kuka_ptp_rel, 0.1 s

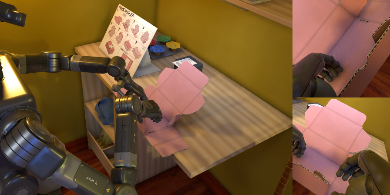R joints 36 23 -36 118 22 -84 50, 486 -65 1008, 15 29 -95, 98 5 17, 30, tips 15 24 125, 21 69 126, 4 69 126, -12 69 122, -28 71 110. L joints 62 32 -67 87 57 -67 23, 540 116 922, -14 3 -99, -88 46 14, 67, tips 15 -4 124, 21 -89 124, 4 -85 124, -12 -80 121, -28 -83 109. Torso joints 357. Base. Camera -66 -849 1797, 47 67 -58, 83 -55 4

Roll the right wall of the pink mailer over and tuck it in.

R: PTP_REL {A1 -5.01, A2 2.50, A3 3.12, A4 2.11, A5 0.48, A6 5.31, A7 1.17}
R: GRIP(57.8)
R: SET_thumb({thumb_x 0.0, thumb_y -3.2, thumb_z -0.1})
R: SET_index({index_x 0.0, index_y 2.9, index_z 0.1})
R: SET_middle({middle_x 0.0, middle_y 3.4, middle_z 0.0})
R: SET_ring({ring_x 0.0, ring_y 4.5, ring_z 0.0})
R: SET_little({little_x 0.5, little_y 3.1, little_z 0.1})
L: GRIP(64.8)
